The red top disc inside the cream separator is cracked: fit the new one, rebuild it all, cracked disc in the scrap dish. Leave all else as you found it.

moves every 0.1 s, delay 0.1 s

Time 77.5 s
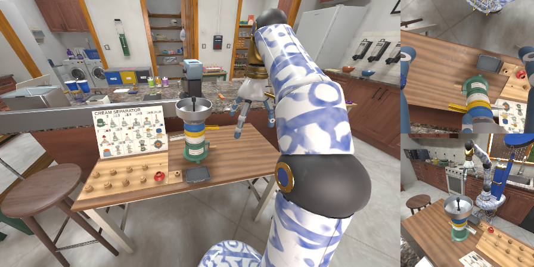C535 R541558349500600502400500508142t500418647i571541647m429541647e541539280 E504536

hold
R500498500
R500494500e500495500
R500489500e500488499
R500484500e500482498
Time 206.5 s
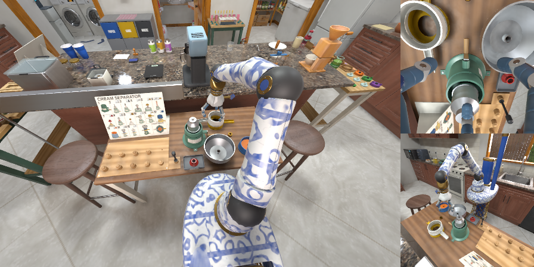C554 R526644391499600500464500407090t500447646i546527647m454527647e550550320 E494554

R546529506
R543533505
R539538505
R535542504
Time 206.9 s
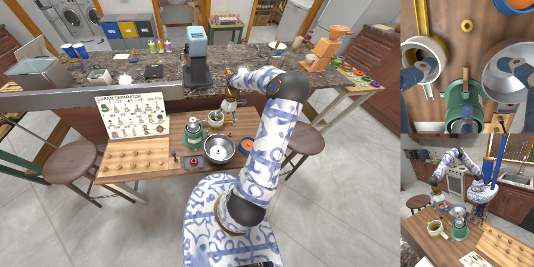C554 R545658394500600499464499407090t500447646i546527647m454527647e559557325 E494554

R529546503
R522549503
R514550502
R508547501
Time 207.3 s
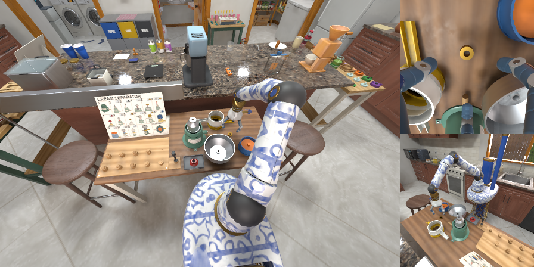C554 R555676395500600499464499407090t500447646i546527647m454527647e564565330 E494554

R504537500
R500526500
R499514499
hold
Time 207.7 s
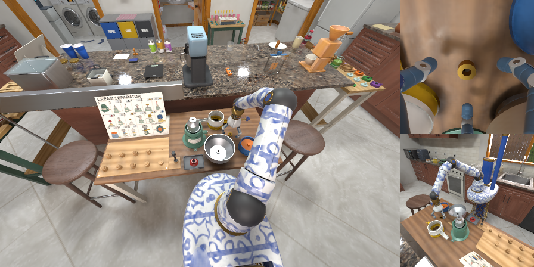C554 R556691395500600500464500407090t500447646i546527647m454527647e565575336 E494554

hold
hold
R500509500t500503500i497499500m502499500
R500517500t500508500i493496500m507496500
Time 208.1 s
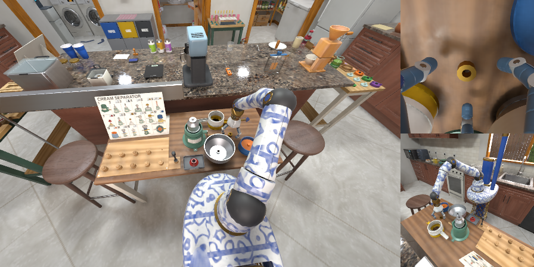C554 R556693395500600500464500407090t500447646i546527647m454527647e565576336 E494554

R500516500t500512500i490494500m510494500
R500511499t500512500i490494500m510494500
Rt500512500i490494500m510494500
Rt500512500i490494500m511494500
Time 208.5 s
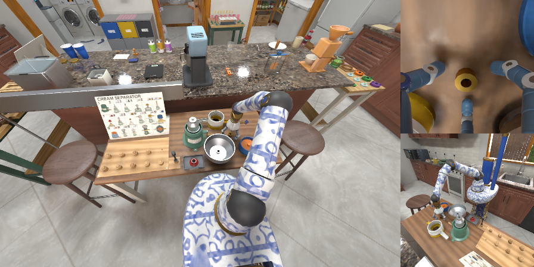C554 R557698395500600500463500407067t500459647i536521647m463521647e565579338 E494554

Rt500512500i490494500m511494500
R500500500t500512500i490494500m511494500
Rt500512500i490494500m511494500
Rt500512500i489494500m511494500
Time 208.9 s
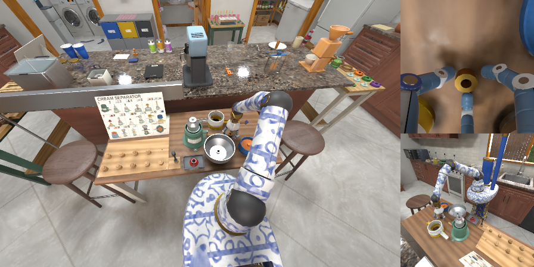C554 R557698395500600500464500407036t500476647i523513647m477513647e565579338 E494554

Rt500505500i491495500m505497500
Rt500498500i495497500m501499500
Rt500507497i493496496m509494496
Rt500513494i487493492m515491492
Rt500515494i486492492m517491491
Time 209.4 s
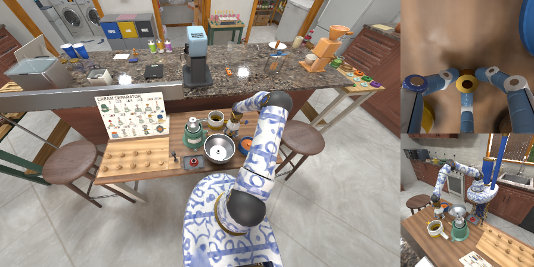C554 R557698395500600500463500407026t500480647i518510647m481511647e565579338 E494554

hold
Rt500512495
Rm515490492
R500498500
R500495500
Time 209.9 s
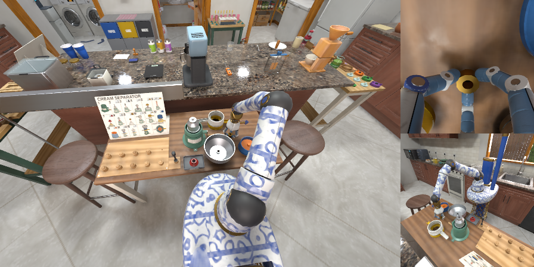C554 R557698395500600500464500407025t500480647i518510646m481511647e565579338 E494554

R500490500
R500483500
R500476500500499500500
R497466500500496500500t500514494i484491492m517489491
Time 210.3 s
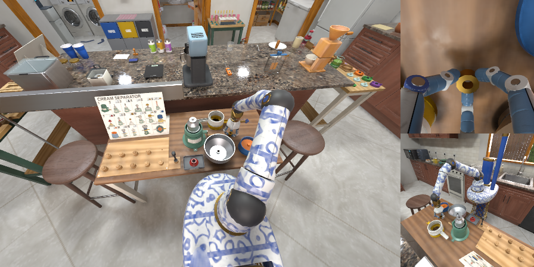C554 R556692395500600500464500407025t500480647i518510646m481511647e565574335 E494554

R492458500500493500500t500515493i482490490m519488489
R485454498500491500500t500517492i480489489m521487488
R477453497499489500500
R471454497499487501500i481489489
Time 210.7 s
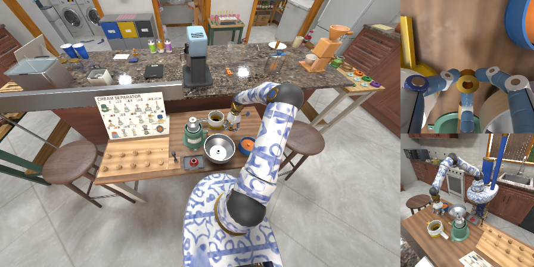C554 R552675394500600501474501403025t500481647i518510646m482511647e563563329 E494554

R466457496499486501500
R463460496499486500500
R459463496500486500500
R457466496500485501500
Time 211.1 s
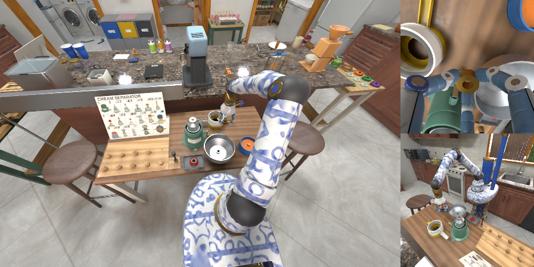C554 R537657393500600500494500400025t500481647i518510646m482511647e556555324 E494554

R455469495499484501500
R454472495499484500500
R452475494500483500500
R451478494500483500500
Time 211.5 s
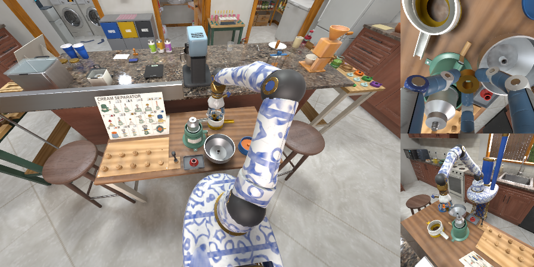C554 R517644390500600500518500402025t500481647i518510646m482511647e549551322 E494554

R451481494500482500500
R453489495499482501500
R458495495499482501500
R470503497500485500500
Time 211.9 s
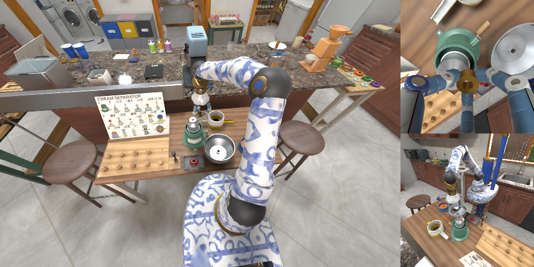C554 R499637388500600500540500409025t500481647i518510646m482511647e543552324 E494554

R482509498501489500500
R492507499500494501500
Rm520486488
hold
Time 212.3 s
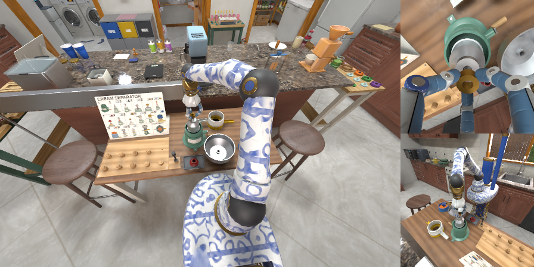C554 R490640387500600500556500417025t500481647i518510646m482511647e539555327 E494554

hold
R501500500
R501502500
R501504500
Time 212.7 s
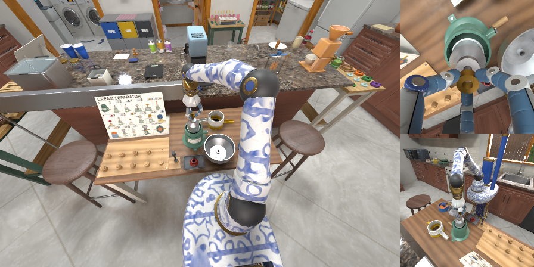C554 R490640387500600500555500417025t500481647i518510646m481511647e540555327 E494554

R500505500
R500506500
R500506500
R500505500
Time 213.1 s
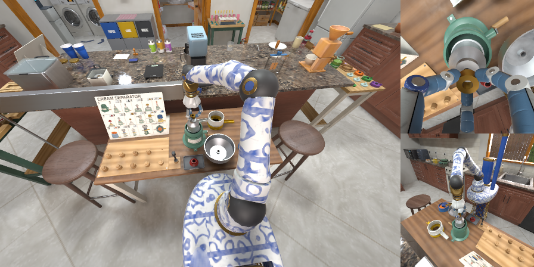C554 R490642387500600500555500417025t500481647i518510646m481511647e540556328 E494554

R500505499
R500505499
R500505500
R500506500
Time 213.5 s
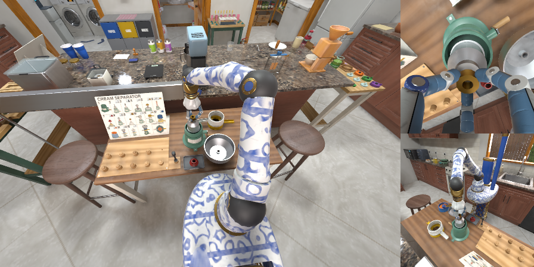C554 R490645387500600500555500417025t500481647i518510646m481511647e540556329 E494554

R500499500
R500499500
hold
hold
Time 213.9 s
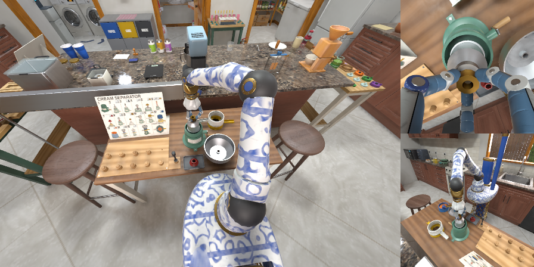C554 R490645387500600500555500417025t500481646i518510646m481511647e540556329 E494554

hold
hold
R500500500500504500500
R500500500500523500500
R500500499500543499500
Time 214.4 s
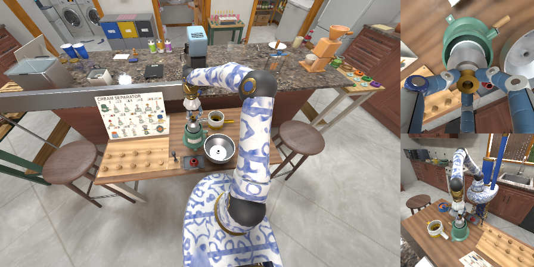C554 R490645387499600500543500410025t500481646i518510646m482511647e539556328 E494554

R500500499500553499500
R500501500500555499500
R500500500500555499500
R500500500500555499500
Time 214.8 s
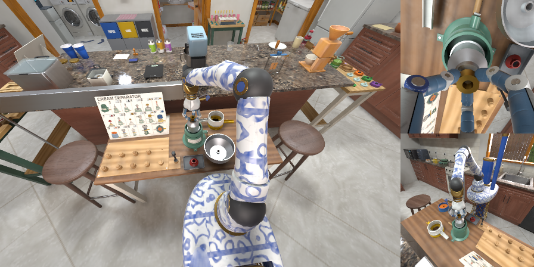C554 R490645387500600500465500406025t500481646i518510646m482511646e533553325 E494554

R500501499500555500500
R499501499500555500500
R499501500499555499500
R499501500499555499500
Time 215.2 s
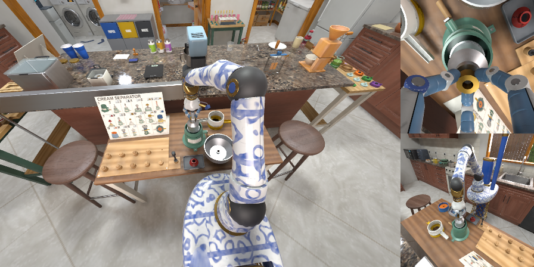C554 R490645387500600500408500462025t500481646i518510646m482511646e528551323 E494554

R499501500500555499500
R500501500500555499500
R500501500500555500500
R500501500500555500500
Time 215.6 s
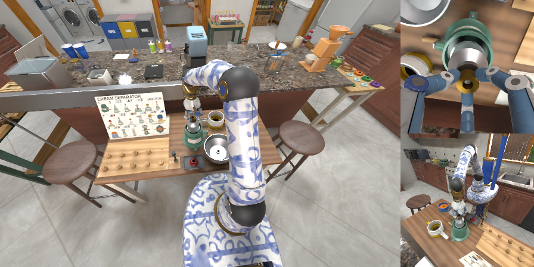C554 R490645387500600500409500541025t500481646i519510646m482511646e523550321 E494554

R499501500500555499500
R500501500500555499500
R500501500500555499500
R500501500500555500500i481490490m519485489
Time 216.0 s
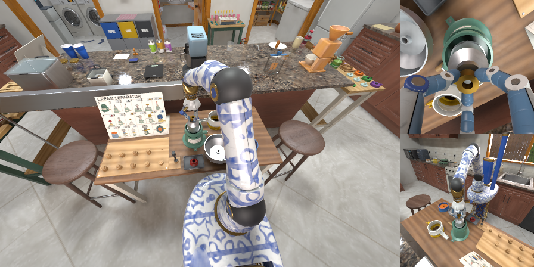C554 R490645387500600500468500595025t500481646i518510646m482511646e518549319 E494554

R500501500500555500500
R501501500500555499500
R501501500500555499500
R501501500501555499500
